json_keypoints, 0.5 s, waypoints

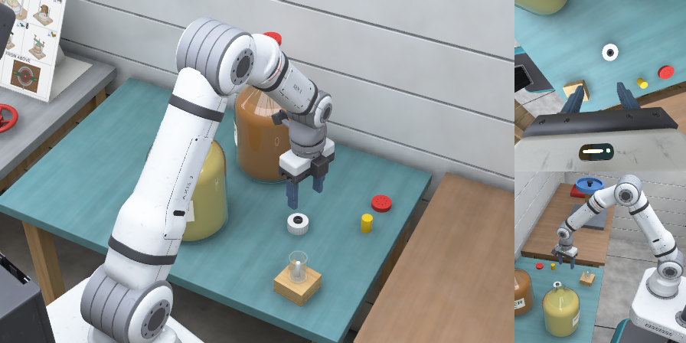R 568 68 156, -1 0 -100, 100 -7 -1, 62. Camera -419 -737 1353, 54 51 -67, 68 -73 -1
{"arm": {"points": [569.2, 67.8, 275.8, 527.2, 70.7, 156.3, 608.6, 64.8, 155.4]}}

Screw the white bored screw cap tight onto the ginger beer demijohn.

{"arm": {"points": [604.1, 112.0, 192.0, 563.5, 102.2, 72.4, 642.9, 121.2, 71.7]}}
